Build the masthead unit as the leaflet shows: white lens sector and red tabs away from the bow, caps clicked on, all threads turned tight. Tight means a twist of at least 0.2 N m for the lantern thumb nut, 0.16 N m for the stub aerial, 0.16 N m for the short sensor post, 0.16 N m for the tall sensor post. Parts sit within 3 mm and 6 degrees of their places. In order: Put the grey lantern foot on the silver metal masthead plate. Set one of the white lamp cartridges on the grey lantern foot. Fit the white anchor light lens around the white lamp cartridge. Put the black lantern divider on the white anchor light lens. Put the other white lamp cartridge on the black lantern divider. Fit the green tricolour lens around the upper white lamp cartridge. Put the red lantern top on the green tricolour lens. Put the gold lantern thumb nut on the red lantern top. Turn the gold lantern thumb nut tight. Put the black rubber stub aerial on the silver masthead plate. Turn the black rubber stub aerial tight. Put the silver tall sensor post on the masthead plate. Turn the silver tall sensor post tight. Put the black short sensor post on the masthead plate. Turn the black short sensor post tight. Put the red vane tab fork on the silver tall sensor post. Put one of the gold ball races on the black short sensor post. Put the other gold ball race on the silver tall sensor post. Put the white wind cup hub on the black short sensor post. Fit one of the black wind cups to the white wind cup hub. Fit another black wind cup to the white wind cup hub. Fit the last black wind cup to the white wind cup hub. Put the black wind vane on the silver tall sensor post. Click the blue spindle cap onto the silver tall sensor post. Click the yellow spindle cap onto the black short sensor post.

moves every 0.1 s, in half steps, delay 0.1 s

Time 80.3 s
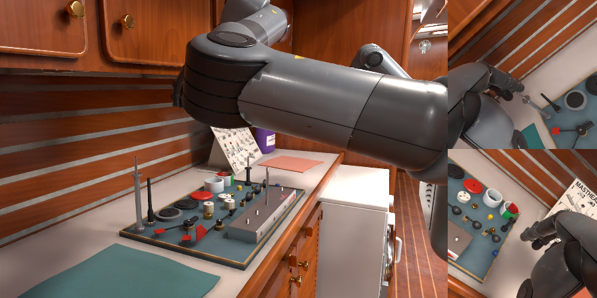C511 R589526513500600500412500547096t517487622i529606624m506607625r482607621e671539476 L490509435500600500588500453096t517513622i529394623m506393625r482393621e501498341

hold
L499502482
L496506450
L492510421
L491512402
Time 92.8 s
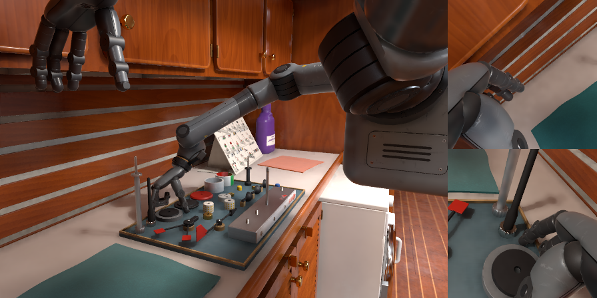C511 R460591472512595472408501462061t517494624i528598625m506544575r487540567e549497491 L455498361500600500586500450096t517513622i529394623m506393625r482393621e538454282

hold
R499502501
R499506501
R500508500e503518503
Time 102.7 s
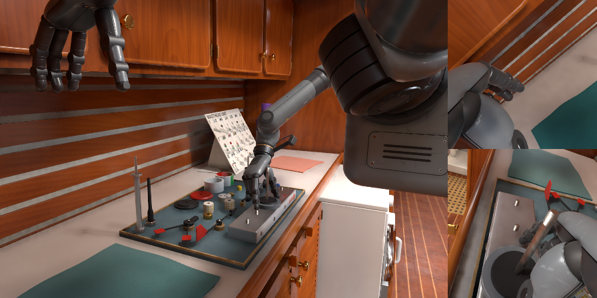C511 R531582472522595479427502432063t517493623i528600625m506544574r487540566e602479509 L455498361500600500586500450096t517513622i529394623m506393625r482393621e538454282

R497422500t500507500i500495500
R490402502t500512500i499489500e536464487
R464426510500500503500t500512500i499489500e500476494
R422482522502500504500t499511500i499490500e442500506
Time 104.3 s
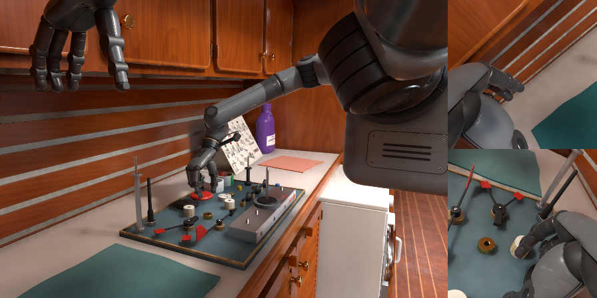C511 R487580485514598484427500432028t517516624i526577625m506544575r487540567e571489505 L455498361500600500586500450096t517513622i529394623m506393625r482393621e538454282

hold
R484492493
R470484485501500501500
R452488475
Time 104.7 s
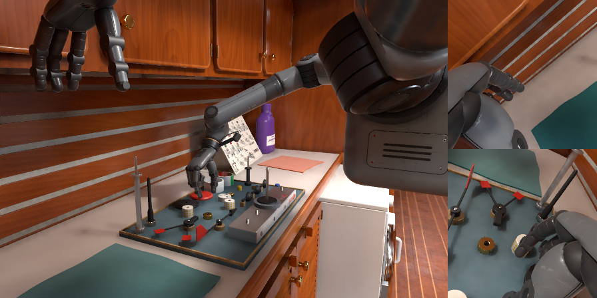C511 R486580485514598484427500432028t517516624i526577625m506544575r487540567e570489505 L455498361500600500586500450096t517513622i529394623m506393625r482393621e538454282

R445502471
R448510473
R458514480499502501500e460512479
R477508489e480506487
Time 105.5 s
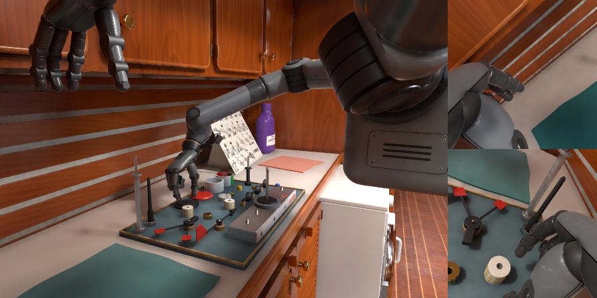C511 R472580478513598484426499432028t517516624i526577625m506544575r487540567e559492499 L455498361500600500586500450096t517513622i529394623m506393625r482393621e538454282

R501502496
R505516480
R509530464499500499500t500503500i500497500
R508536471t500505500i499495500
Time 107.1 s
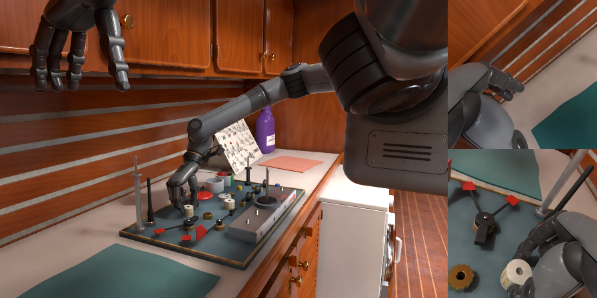C511 R473588473514598484426499432013t515526623i525566625m506544572r487540564e558496498 L455498361500600500586500450096t517513622i529394623m506393625r482393621e538454282

R513476501500496500500m500500497r500500497
R528454499500494500500e523458516
R554438498500490500500m500500497r500500497e545442525
R576434497500486500500e563438529
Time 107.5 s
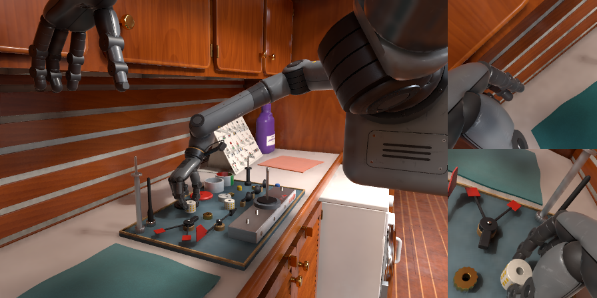C511 R476584472514598484428499431013t515526623i525566625m506544568r487540560e561492500 L455498361500600500586500450096t517513622i529394623m506393625r482393621e538454282

R589432498500484500500i499484495m500500497r500501498
R593428497500484500500
R595428495500482497500
R593430497500482497500m500501498r500501499
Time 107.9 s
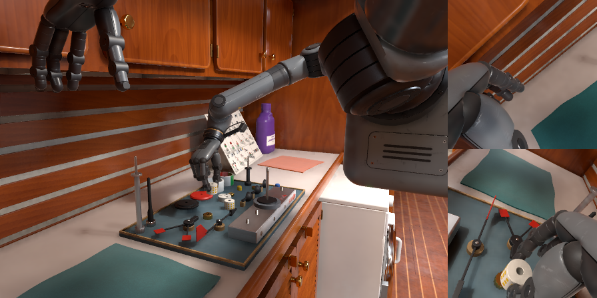C511 R494569472515598486436499424013t515526623i525566625m506544565r487541558e577479506 L455498361500600500586500450096t517513622i529394623m506393625r482393621e538454282

R595428498499482499500e589458504
R593430497499482499500
R588434497499484499500
R579444497500486497500
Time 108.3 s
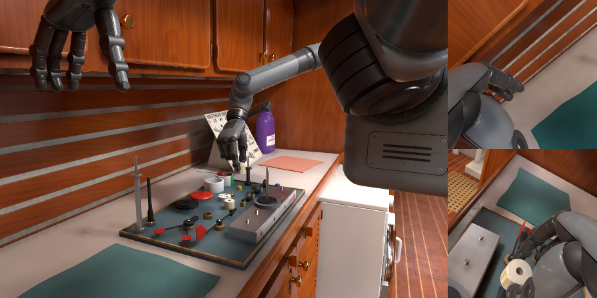C511 R514554471516598489446499416013t515526623i525566625m506545563r487542557e596471507 L455498361500600500586500450096t517513622i529394623m506393625r482393621e538454282

R562458498500488497500
R545472498498492496500
R524486501
R507496501499498499500
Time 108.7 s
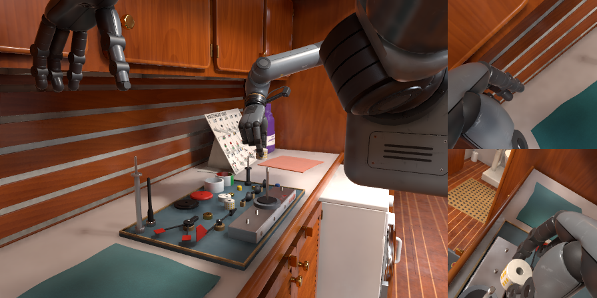C511 R528544471517598490453499412013t515526623i525566625m506545563r487542557e610469505 L456498361500600500586500450096t517513622i529394623m506393625r482393621e538454282

R500500500
Rt505516496r500501499
R501502501
R510514504501500499500
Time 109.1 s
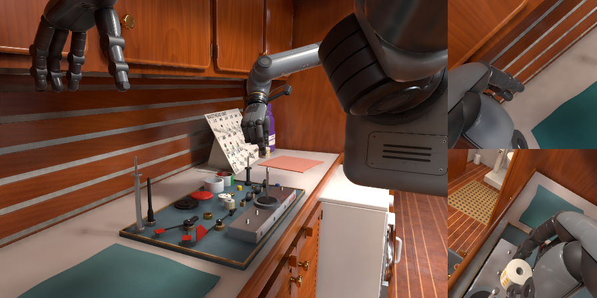C511 R529544471518598489454499411013t515526623i525566625m506545563r486542557e611469505 L455498361500600500586500450096t517513622i529394623m506393625r482393621e538454282

R519526506500500497500
R516530504500500497500
R506528500
R500518500
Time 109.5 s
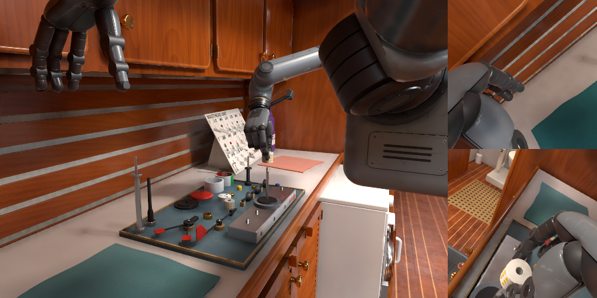C511 R532548472519598490454500411013t516526623i525566625m506545563r486543556e612470505 L455498361500600500586500450096t517513622i529394623m506393625r482393621e538454282

hold
R500500500
hold
hold
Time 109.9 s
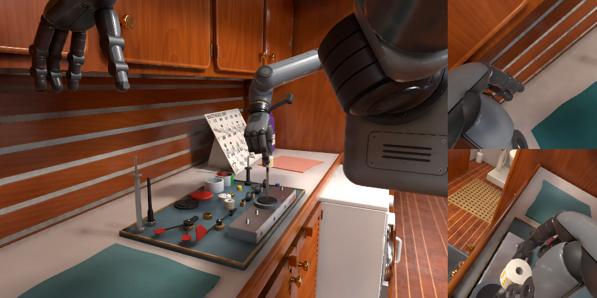C511 R532551472520598490454500411013t516526623i525566625m506545563r486543556e611470506 L455498361500600500586500450096t517513622i529394623m506393625r482393621e538454282

R500502500
R500504500
R500508500
R500510500
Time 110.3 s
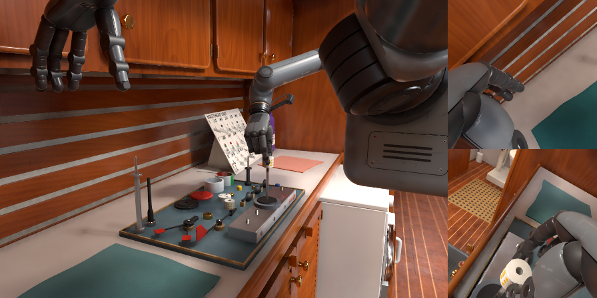C511 R532551472520598490454500411013t516526623i525566625m506545563r486543556e611470506 L455498361500600500586500450096t517513622i529394623m506393625r482393621e538454282

R500512500
R500510500
R500506500
hold
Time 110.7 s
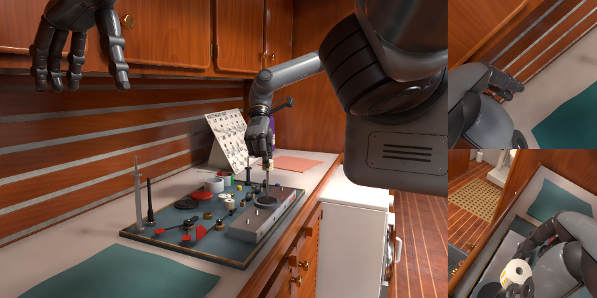C511 R532554472520598490454500411013t516526623i525566625m506545563r486543556e610471506 L455498361500600500586500450096t517513622i529394623m506393625r482393621e538454282

hold
hold
R500518500e487498502
R500540500
R500560500
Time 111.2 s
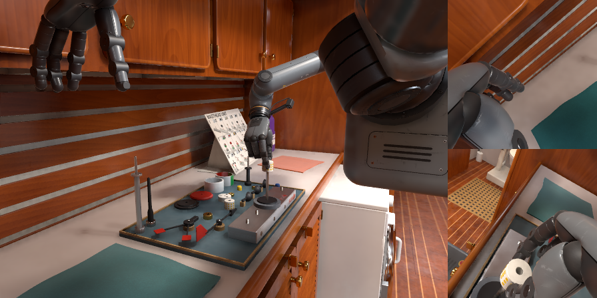C511 R532555472520598490454500411013t516526623i525566625m506545563r486543556e609471506 L455498361499600500586501450096t517513622i529394623m506393625r482393621e538454282

R500570500
R500568500
R500560500
R500544500
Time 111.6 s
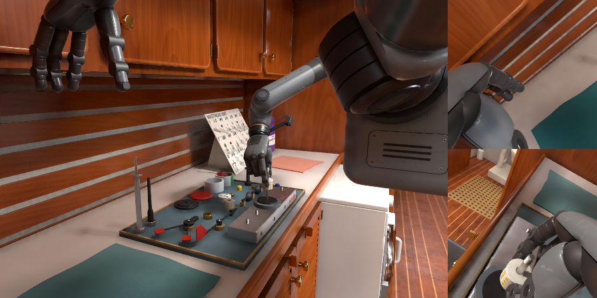C511 R532569472520597490454500411013t516526623i525566625m506545563r486543556e603475508 L455498361500600500586500450096t517513622i529394623m506393625r482393621e538454282

R503530500e487506502
R501516501
R500504500
hold
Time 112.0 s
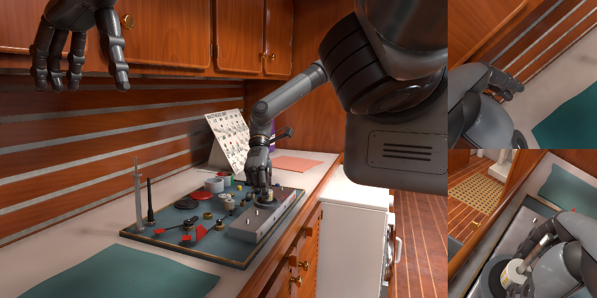C511 R532576472520597490454500411013t516526623i525566625m506545563r486543556e600477509 L455498361500600500586500450096t517513622i529394623m506393625r482393621e538454282

hold
Rt504512497i499488496
Rt501504499i499496499
Rt500499500i500501500
Rt500499500i500501500
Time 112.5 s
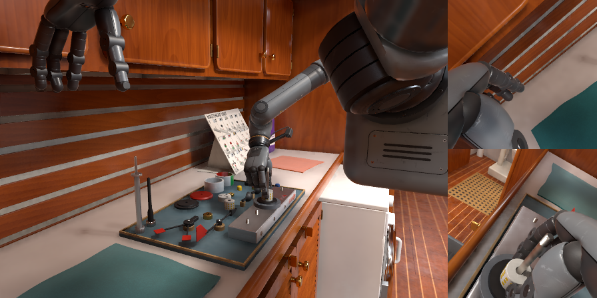C511 R532576472520598490454500411014t517525623i525566625m506545563r486543556e600477509 L455498361500600500586500450096t517513622i529394623m506393625r482393621e538454282

Rt500498500i500502500
Rt500498500i500502500
Rt500495500i500506500m500500502r500499502
Rt501494500i501507500m500499506r500499505
Rm500500506r500499505
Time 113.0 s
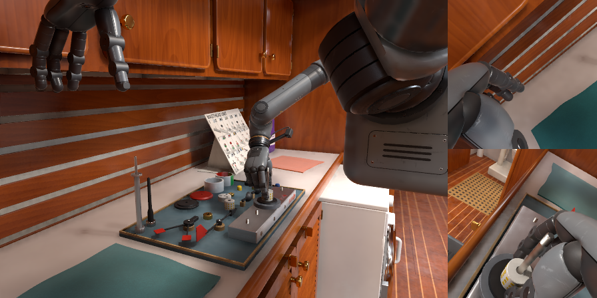C511 R532576472520598490454500411021t516521623i526572625m506545564r487542557e600477509 L455498361500600500586500450096t517513622i529394623m506393625r482393621e538454282

Rm500500506r500499505
Rm500500505r500499505
Rm500499505r500499505
R500494500t500497500i500502500
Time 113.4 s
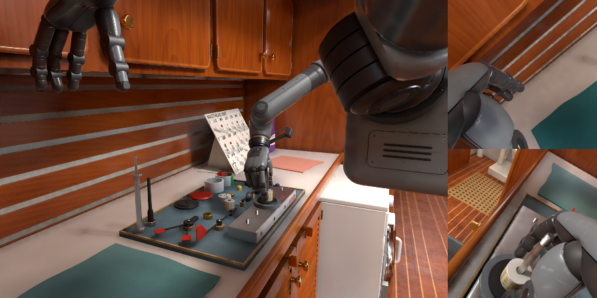C511 R532576472520598490454500411026t517517623i526576625m506544572r487541564e600477509 L455498361500600500586500450096t517513622i529394623m506393625r482393621e538454282

R500470500t500492500i501508500
R499444504t500487500i501513500m500500501
R487436526500510500500t500483500i502516500
R473446549500522500500t500485500i502515500
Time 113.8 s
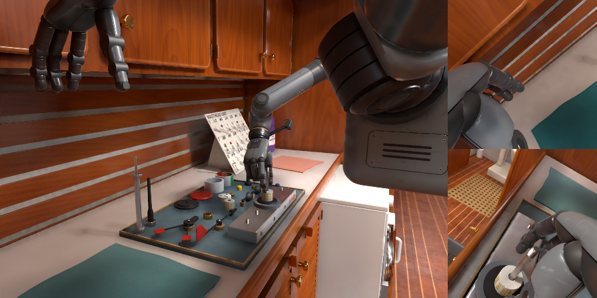C511 R531568473519598490453500412041t517507623i527586625m506544575r487541566e603475508 L455498361500600500586500450096t517513622i529394623m506393625r482393621e538454282

R457476578500534500500t500490500i501509500
R447508598500542500500e480508503
R440524608500546500500e468512505
R440524608500546500500e465514505
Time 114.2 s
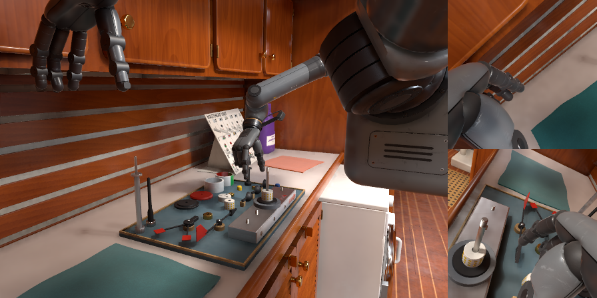C511 R521565490516598485431500427060t517495623i528598625m506544575r487541566e604474508 L456498361499600500586501450096t517513622i529394623m506393625r482393621e538454282

R445526605501546501500e465520505
R445524605501546501500e463524504
R444524607501546501500
R443524605503546503500e463540504
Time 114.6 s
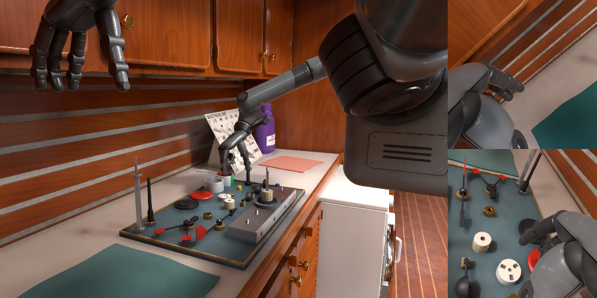C511 R509570513510597480411500454060t517494623i528598625m506544575r487541566e596479509 L455498361499600500586501450096t517513622i529394623m506393625r482393621e538454282

R443526602503546503500e463550504
R448526597503544503500
R457524581501538501500
R468520560503528500500
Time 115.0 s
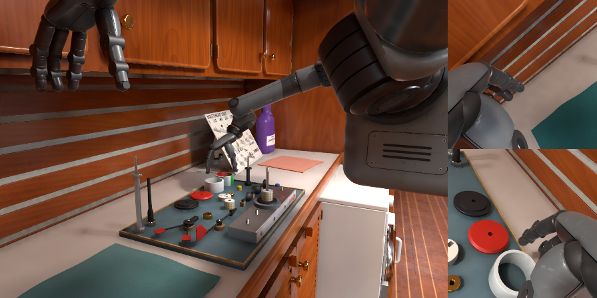C511 R497575534503598479401500485060t517494623i528598625m506544575r487541566e587488509 L455498361499600500586501450096t517513622i529394623m506393625r482393621e538454282

R481514532504516501500
R493506510
hold
R500498500500500500500
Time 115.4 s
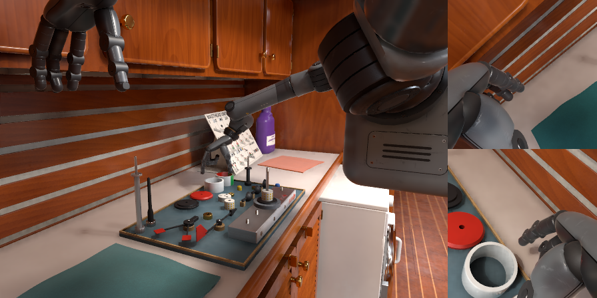C511 R494578540500598480400499495060t517494623i528598625m506544575r487541566e582492509 L455498361500600500586500450096t517513622i529394623m506393625r482393621e538454282

hold
hold
R495506479
R490512461
